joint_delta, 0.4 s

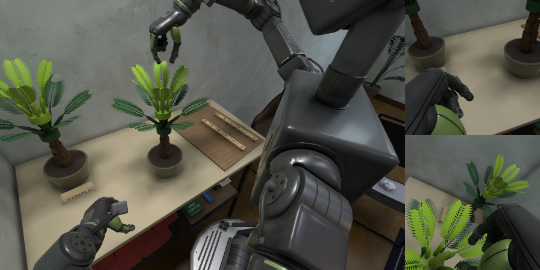R joints 126 44 -96 100 113 -65 12, 464 -97 513, -1 5 -100, 68 73 3, 14, tips 15 26 124, 16 68 125, 6 43 74, -10 40 66, -21 39 59. L joints 21 75 -34 111 105 -47 -4, 396 253 207, -23 -45 -87, -88 47 -1, 40, tips 15 -9 124, 15 -85 125, 7 -43 74, -10 -40 66, -21 -39 59. Torso joints 447. Base. Camera 143 423 745, 24 -71 -66, -92 -39 9

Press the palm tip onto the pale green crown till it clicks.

R583548546466582375463500t500500500i501501500m500500500r500500500l500500500 L501499500499500499500501t500501500i500500500m500500500r500500500l500500500 B500500500
